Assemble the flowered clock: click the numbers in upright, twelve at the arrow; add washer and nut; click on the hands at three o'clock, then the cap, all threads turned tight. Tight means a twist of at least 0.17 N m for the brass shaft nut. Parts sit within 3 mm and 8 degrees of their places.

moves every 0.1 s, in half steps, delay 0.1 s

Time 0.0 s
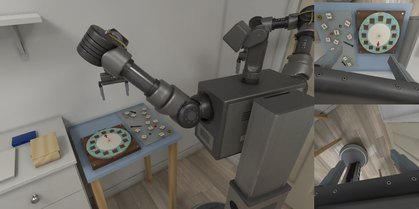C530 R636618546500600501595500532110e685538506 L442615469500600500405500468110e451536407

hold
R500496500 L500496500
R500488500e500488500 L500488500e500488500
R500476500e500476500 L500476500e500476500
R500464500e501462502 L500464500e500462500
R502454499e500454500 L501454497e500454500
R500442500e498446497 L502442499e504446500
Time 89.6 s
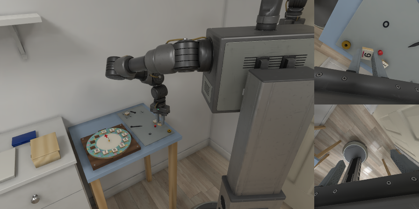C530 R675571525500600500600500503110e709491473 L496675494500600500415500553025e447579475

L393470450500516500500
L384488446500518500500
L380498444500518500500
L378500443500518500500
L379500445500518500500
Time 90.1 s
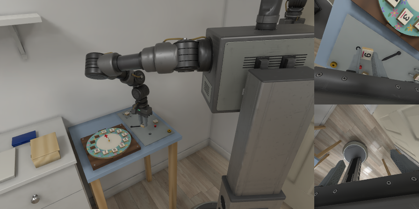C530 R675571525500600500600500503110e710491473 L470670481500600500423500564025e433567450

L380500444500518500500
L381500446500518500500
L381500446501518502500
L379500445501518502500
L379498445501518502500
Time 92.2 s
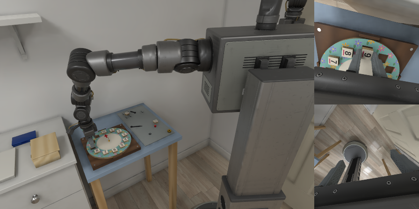C530 R675571525500600501600500503110e710491473 L404679450500600500449500586025e428557423

L501508497
L502510499
L500514500
L501516502
L501516502
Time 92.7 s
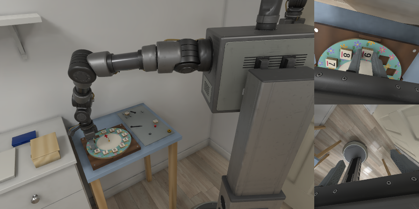C530 R675571525500600501600500503110e710491473 L404681450500600500449500586025e428559425

L501518502
hold
hold
L501510502
L501504502
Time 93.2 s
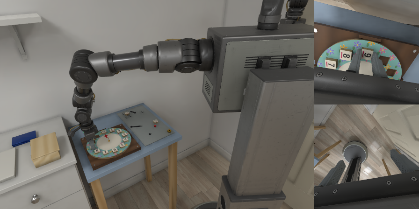C530 R676571525500600501600500503110e710491473 L404681450500600500449500586025e428560426

L501502502
hold
hold
L501502502500500500511
hold
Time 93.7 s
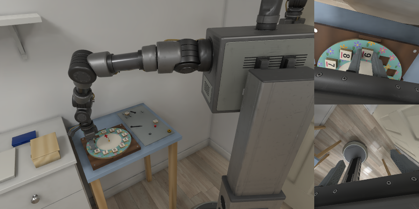C530 R675571525500600501600500503110e710491473 L404681450500600500449500586025e428559425

hold
L500500500
L502496499
L502478499
L503462501
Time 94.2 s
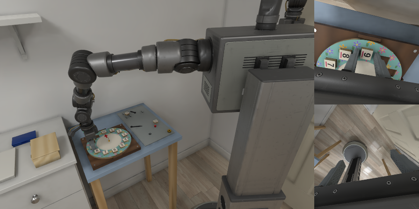C530 R675571525500600501600500503110e710491473 L404682451500600500449500586036e428559425

L515452510
L532454523
L558470541
L578488557
L594498568
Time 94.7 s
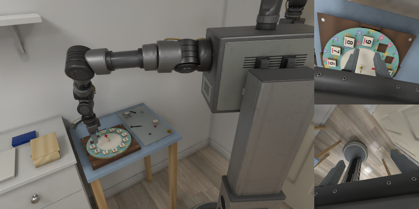C530 R675571525500600501600500503110e709491473 L411672456500600500449500586036e428554421

L604500577
L606500577
L608500576
L608500576
L608500576
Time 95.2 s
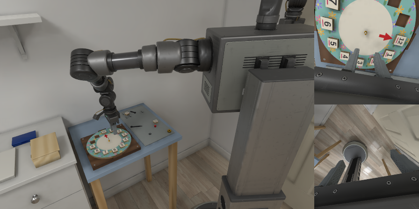C530 R675571525500600501600500503110e709491473 L436672474500600500449500586036e429560432

L606502577
L605502576e521536589
L606500577
L608500576
L607508575
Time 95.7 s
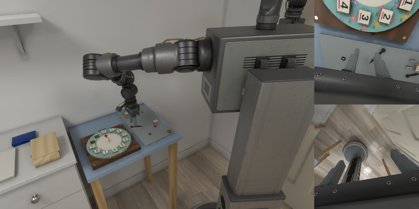C530 R675571525500600501600500503110e710491473 L459672491500600500449500586036e432568448

L605518576
L597528569
L589536562500502500500
L568536546
L547532533
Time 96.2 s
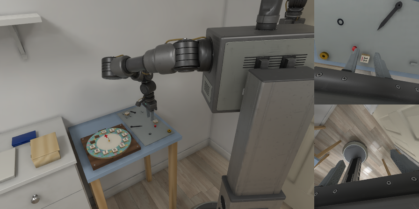C530 R675571525500600501600500503110e710491473 L483677508500600500449500586036e445578472

L523520517e521510525
L508508507
hold
hold
hold
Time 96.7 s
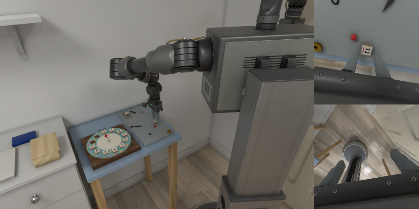C530 R675571525500600501600500503110e710491473 L490681513500600500450500586036e450582478

L499510498
L499520498
L499524498
L500518500
L500514500
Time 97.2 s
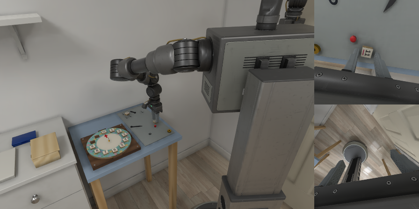C530 R675571525500600501600500503110e710491473 L490684513500600500450500586036e451583478

L500510500
L500506500
L500502500500500500464
hold
hold
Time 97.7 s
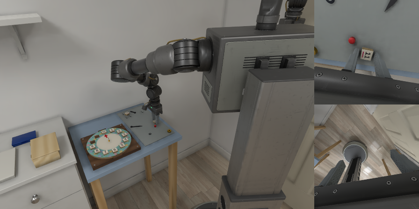C530 R675571525500600501600500503110e710491473 L489686513500600500450500586036e451584478

hold
L500496500
L500478500
L497458499
L483444491
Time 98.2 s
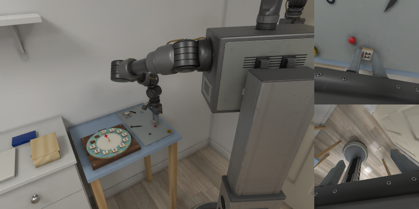C530 R675571525500600500600500503110e710491473 L489685513500600500450500586025e451584478

L462440482
L435444471
L410452459
L391472450499498498500
L381488446
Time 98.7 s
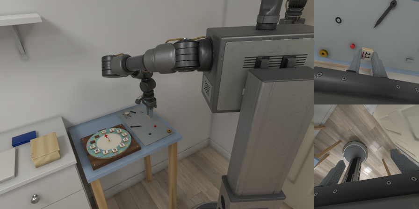C530 R675571525500600500600500503110e710491473 L478672508500600500450500586025e442574468

L379498445
L379500445
L380500447501500502500
L379500445
L380500447
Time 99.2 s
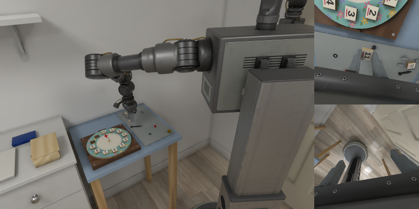C530 R675571525500600500600500503110e710491473 L449671495500600500449500586025e432567447

L379500445
L379500445
L380504447
L388516449
L399530456501498502500
